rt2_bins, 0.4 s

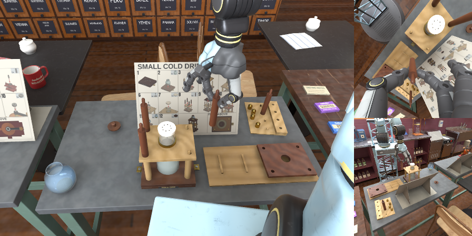R 499 118 320, 2 2 -100, 66 76 2, 15, tips 0 -21 175, 30 94 176, 0 17 177, -30 95 176. Camera -33 167 765, 70 9 -71, 13 -99 1

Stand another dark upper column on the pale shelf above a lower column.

0 70 170 121 129 126 130 254 128 128 128 128 128 128 128 128 128 128 128 128
